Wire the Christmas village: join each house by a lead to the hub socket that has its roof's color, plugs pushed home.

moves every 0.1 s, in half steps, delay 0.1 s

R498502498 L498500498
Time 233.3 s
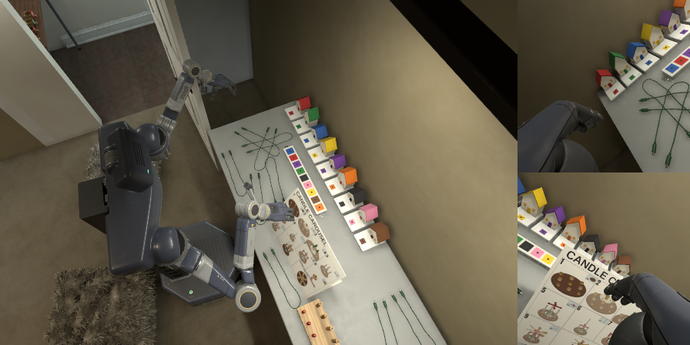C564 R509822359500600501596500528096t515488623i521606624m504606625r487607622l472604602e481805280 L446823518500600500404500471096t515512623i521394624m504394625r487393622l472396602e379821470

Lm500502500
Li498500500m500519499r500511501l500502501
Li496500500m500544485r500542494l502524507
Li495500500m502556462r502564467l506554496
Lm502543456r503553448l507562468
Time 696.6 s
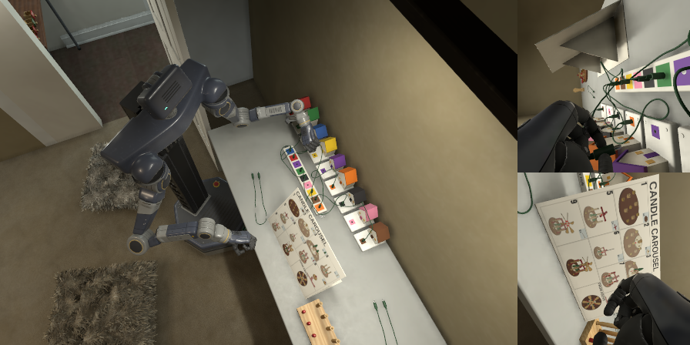C564 R479855330531577444588500548012t518528606i517566608m506544574r490540566l479539559e368836336 L567868467576561478525503597002t518465606i519443607m506455563r490457556l478459551e463853499

L507548514499496488500
L502524504t501496499i501504498
Lt500497499i500503499m500501501r500500501l501500501
L498500500m500501502
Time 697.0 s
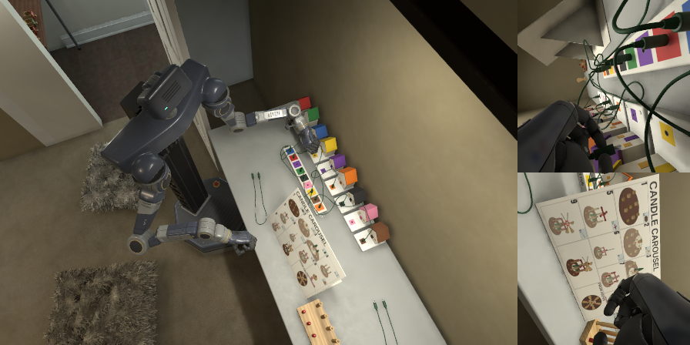C564 R479855330531577444588500548012t518528606i517566608m506544574r490540566l479539559e368836336 L569876470581554480523502597002t518465606i519443608m506455563r490457556l478459551e461854497

Lr500500502l501501502
Lm500500502
hold
hold
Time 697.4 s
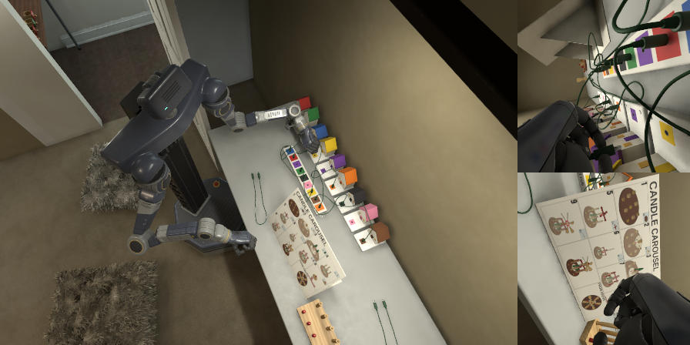C564 R479855330531577444588500548012t518528606i517566608m506544574r490540566l479539559e368836336 L569876470581555480523502597001t518466606i518443608m506456565r490458558l479459553e461854497

hold
L498522502
L496544502498498500500
L496558502e496500498
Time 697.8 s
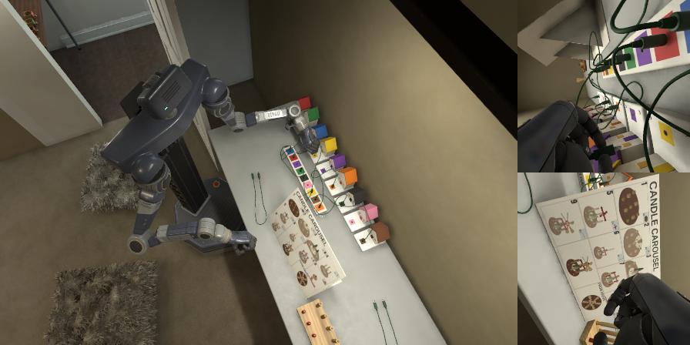C564 R479855330531577444588500548012t518528606i517566608m506544574r490540566l479539559e368836336 L569879471581555480523502597001t518466606i518443608m506455565r490458558l479459553e461854496

L496560502
L498546504
L498532502
L498516502
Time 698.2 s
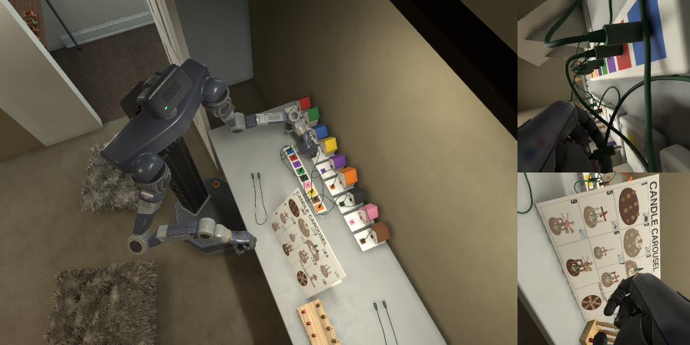C564 R479855330531577444588500548012t518528606i517566608m506544574r490540566l479539559e368836336 L569890471581554480522503597001t517466606i518443608m506455565r490458558l479459553e461854496

L498506500
hold
hold
L498506500
L500512500
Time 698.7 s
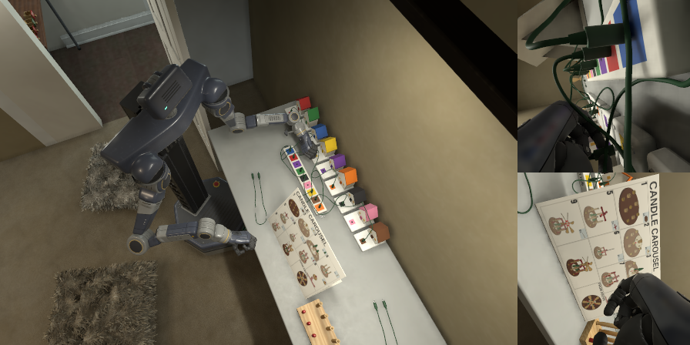C564 R479855330531577444588500548012t518528606i517566608m506544574r490540566l479539559e368836336 L569892471581555480522502597001t517466606i518443608m506455565r490458558l479459553e461854496

L500512500
L500508500
Lt501496499i501504498
Lt501495498i501505498
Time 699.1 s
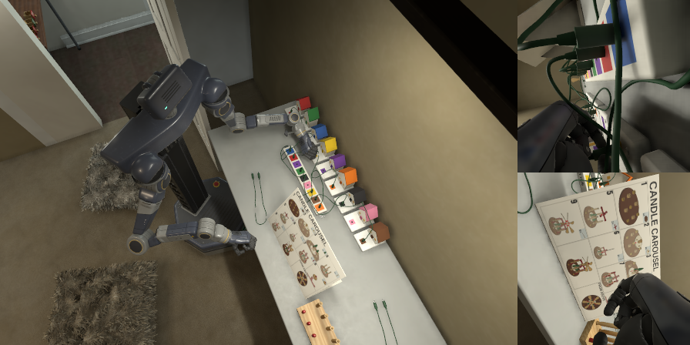C564 R479855330531577444588500548012t518528606i517566608m506544574r490540566l479539559e368836336 L569893471581554480522502597001t517465606i518443608m506455565r490458558l479459553e461854496

Li501505497m500500499r500500499l500499499
Lt501494497i501506497m500500498r500500498
L498504500498500502500t501493497i501507496
L496504502497500512500r500499499l500500499
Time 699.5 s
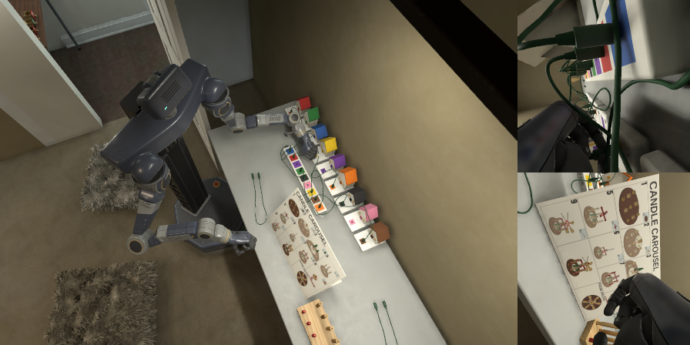C564 R479855330531577444588500548012t518528606i517566608m506544574r490540566l479539559e368836336 L569893471581555480522503597001t517465606i519443608m506455564r490458557l478459552e461854496

L496504504498500524500r500499499
L496504504498502530500
L494504504498502528500
L494504504498500522500
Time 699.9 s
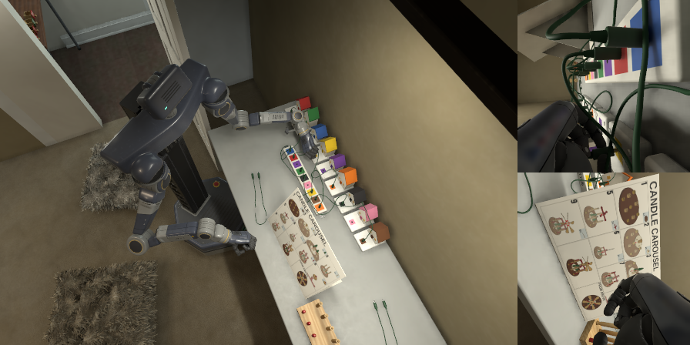C564 R479855330531577444588500548012t518528606i517566608m506544574r490540566l479539559e368836336 L568894471569569479522508597001t516465606i518443608m506455563r490457556l478459551e466851500

L496504502499500516500
hold
L496504502498500504500
hold
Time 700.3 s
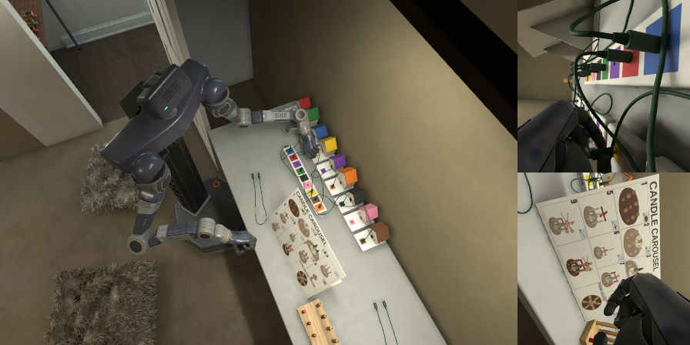C564 R479855330531577444588500548012t518528606i517566608m506544574r490540566l479539559e368836336 L567894471564574478521511597001t516465606i518443608m506455563r490457556l478459551e469850501

L498502500500500500500
L498502500
hold
Lt502489495i502511494r500500501
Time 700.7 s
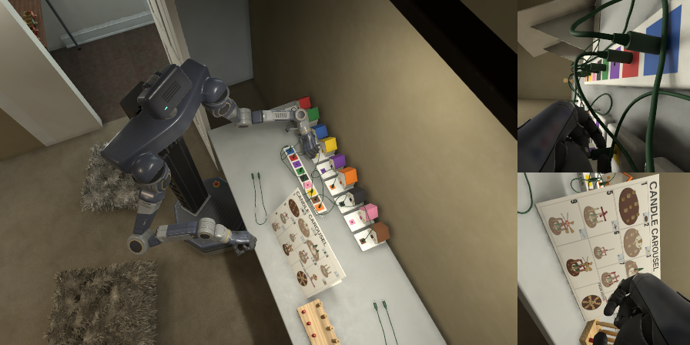C564 R479855330531577444588500548012t518528606i517566608m506544574r490540566l479539559e368836336 L567894471563574478521511597001t516465606i518443608m506455563r490457556l478459551e469850501

L496500500500502500500t504480488i504519487m500500501r500501501l501500501
Lt505472480i506525479
Lt506472479i507526478
L498502500t506472479i507527477m500500499r499499499l500500499
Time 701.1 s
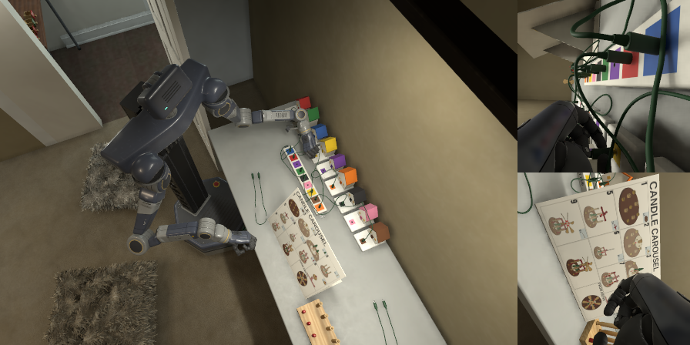C564 R479855330531577444588500548012t518528606i517566608m506544574r490540566l479539559e368836336 L567894471563574478522510597000t516464606i518443609m506456564r490458557l479459552e469850501

L496506500498500500500
L496512502496500500500
L496516502494500500500
L498518500
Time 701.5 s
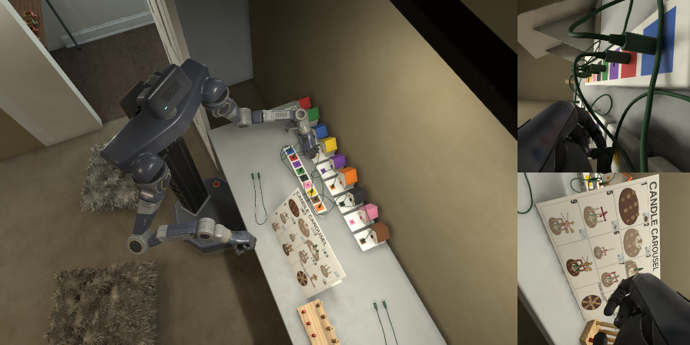C564 R479855330531577444588500548012t518528606i517566608m506544574r490540566l479539559e368836336 L567895472564573476522513597000t516464606i518442609m506456563r489457556l478459551e469850501

L498520500496500502500
L496522500496500502500
L496520500496500502500
L496520500
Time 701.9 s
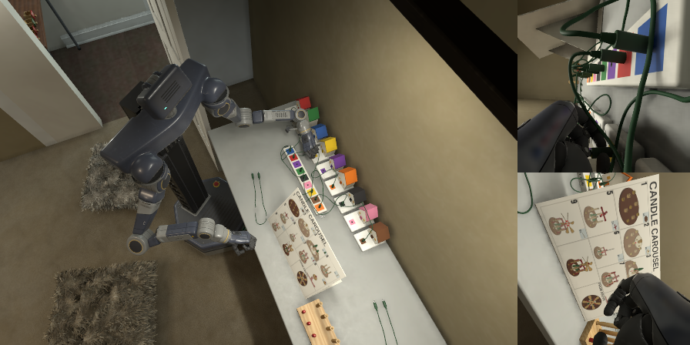C564 R479855330531577444588500548012t518528606i517566608m506544574r490540566l479539559e368836336 L567896472563573474522516596000t516463606i518442609m506456563r489457556l478459551e470850501

L496520500
L496520500
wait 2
L496512500m500499500
L496506500t505481489i505520485m500500503r500501502l500501501
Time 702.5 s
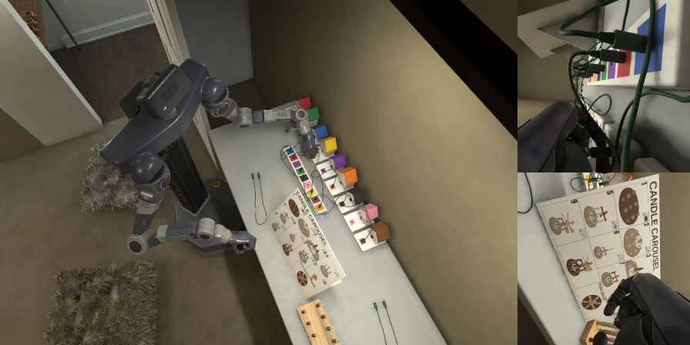C564 R479855330531577444588500548012t518528606i517566608m506544574r490540566l479539559e368836336 L567896472563573474522516596000t515463606i518442609m506456563r489457556l478459551e470850501

L496504500t503496498i501504494m500500506r500502506l501501503
L496502500t502508501i499493498m500503509l501502507
L494500502t502510502i499492498m500501508
L490494505t502511502i499491499m500500507r500500503
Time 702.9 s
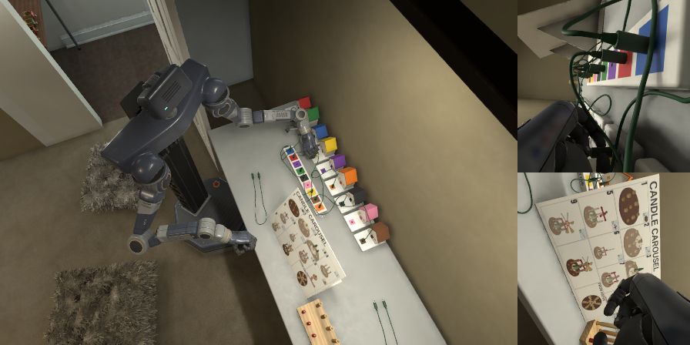C564 R479855330531577444588500548012t518528606i517566608m506544574r490540566l479539559e368836336 L567896472562574474522516596003t517466606i518439607m506457570r490459561l479461556e469850501

L481480508t500505500i499496500m500500504r500500504l500500502
L469466512t500502499i500499500m500499502l500500502e468508504
L455452519i500501501e458510503
L446446522t500500499m500499499r500501501
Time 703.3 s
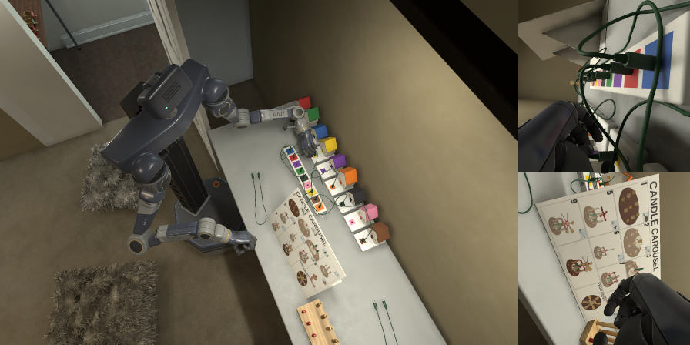C564 R479855330531577444588500548012t518528606i517566608m506544574r490540566l479539559e368836336 L562890474563574474522516596014t517473607i517433607m506457575r490459565l478461559e462852501

L448452522
L455462517
L469474512t500499500
L481484508
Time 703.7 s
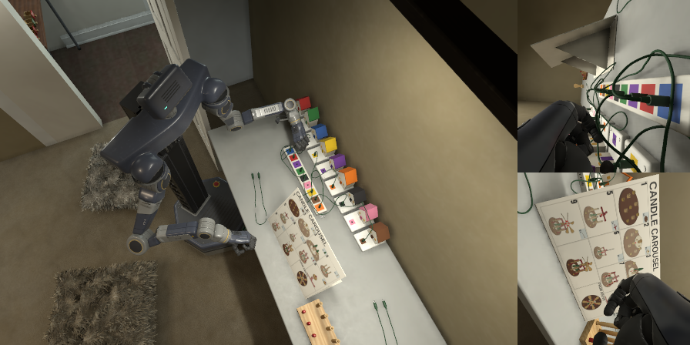C564 R479855330531577444588500548012t518528606i517566608m506544574r490540566l479539559e368836336 L551880478563573474521516596014t517473606i517434608m506456574r490460566l478461559e455854498

L490494505
hold
hold
hold
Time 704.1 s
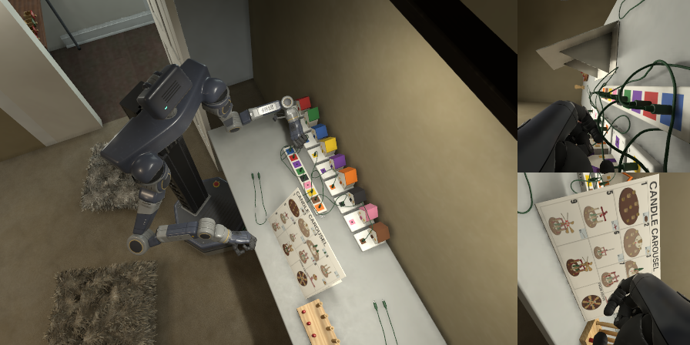C564 R479855330531577444588500548012t518528606i517566608m506544574r490540566l479539559e368836336 L550879479563573474522516596013t517472606i517434608m506456574r490460566l478461559e455855498

hold
hold
hold
hold
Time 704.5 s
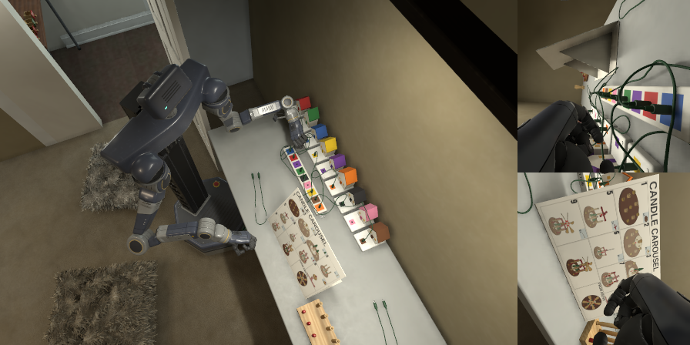C564 R479855330531577444588500548012t518528606i517566608m506544574r490540566l479539559e368836336 L550879479562574474522516596013t517472606i517434608m506456574r490460566l478461559e455855498

hold
R502506532508502505500 L498468494500508500500i500501500
R507512564519506511500 L499434488502516500500
R511518593527510514500 L509408481506524498500t500499500
R513524611533512517500 L520398474508532493500e567456563
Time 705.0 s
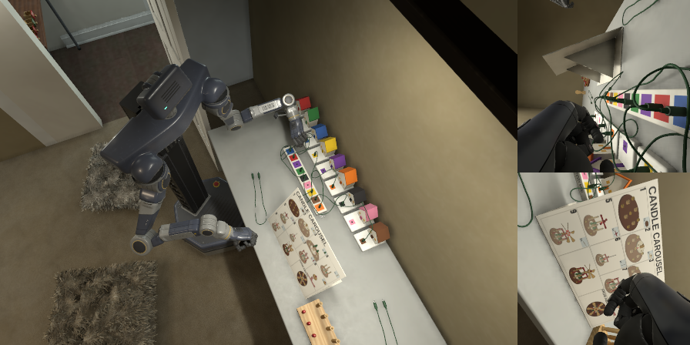C564 R480857339525583451589500545012t518528606i517566608m506544574r490540566l479539559e376840337 L550869477560574470529515594012t517472606i517434608m506456574r490460566l478461559e460852504

R513524617537512517500 L544420473507538483500
R513524617537512517500 L562456475506538475500
R511526618537510515500e566520523 L561486483504528476500
R511526616537510515500e558518528 L543506491503516482500
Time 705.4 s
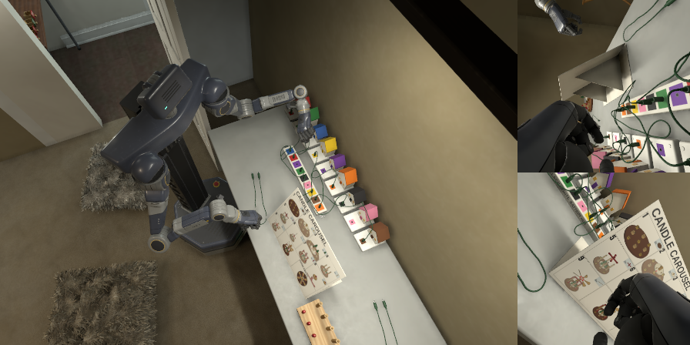C564 R483862366510596475593500538012t518528606i517566608m506544574r490540566l479539559e391846343 L560854471560568458555504584011t517472606i517434608m507456574r490460566l478461559e477841512

R511526616539512513500e551518534 L520510496499508490500
R511526618539512513500e543518537
R509528616539512513500e537518539
R511528616539510511500e529516540
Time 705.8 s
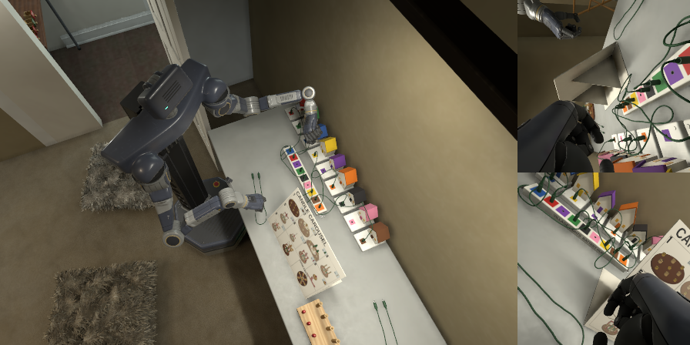C564 R486868393498600503596501530012t518528606i517566608m506544574r490540566l479539559e400850351 L565855470561564454559501580011t517471606i517434608m506456574r490460566l478461559e479840512

R511530616541510509500e521516541
R511534614539512507500e515516541
R508540608537512507500e509514539
R506544600533510506500
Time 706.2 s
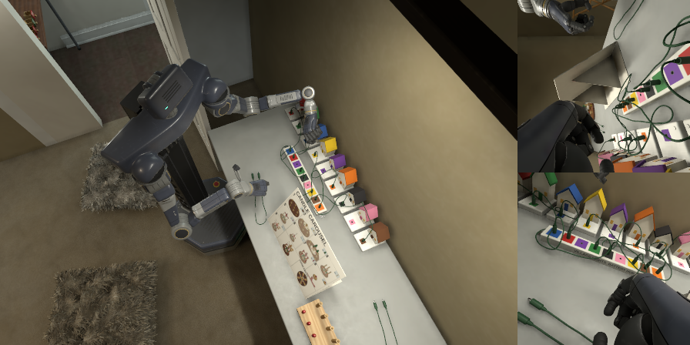C564 R489874419492594532598501522012t518528606i517566608m506544574r490540566l479539559e404854360 L565855470561564454559501581011t517471606i517434608m507456574r490460566l478461559e479840512

R502544572522506502500
R499538540512502499500
R499522516
L498500498
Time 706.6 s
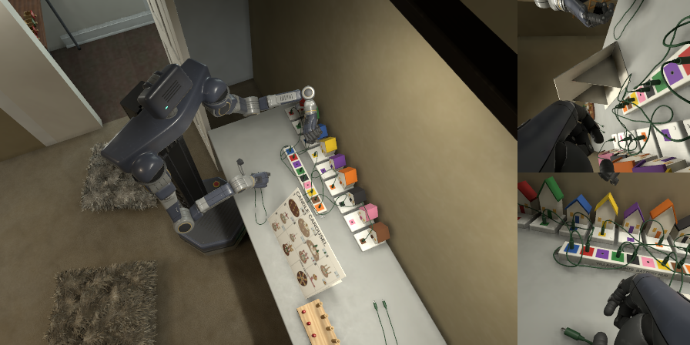C564 R490882433491588546598500518012t518528606i517566608m506544574r490540566l479539559e403855365 L565855470561564454559501581011t517471606i517434608m507456574r490460566l478461559e479840512

R498502498
R498502498500502500500
hold
R498500498
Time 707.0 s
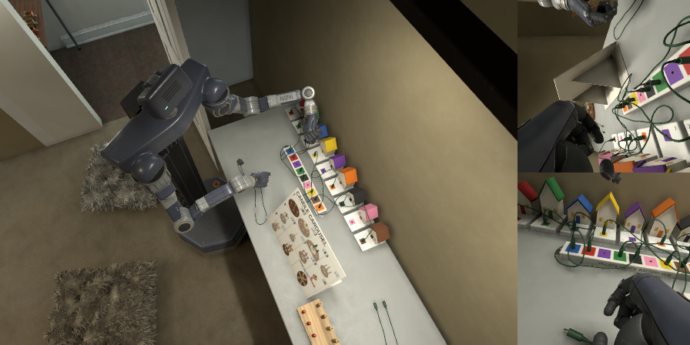C564 R490883434492588546598500517012t518528606i517566608m506544574r490540566l479539559e403855365 L565855470561564454559501581011t517471606i517434608m506456574r490460566l478461559e479840512

hold
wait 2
R498502496
hold
L498498498
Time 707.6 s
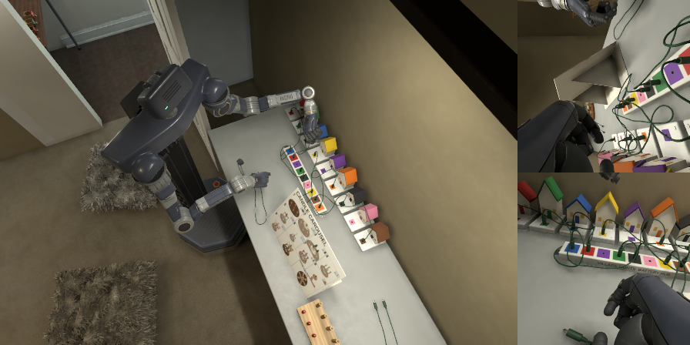C564 R490883433492588546599500517012t518528606i517566608m506544574r490540566l479539559e402855365 L565855470561564454559501581011t517471606i517434608m507456574r490460566l478461559e479840512

hold
hold
R497518508
R495540518
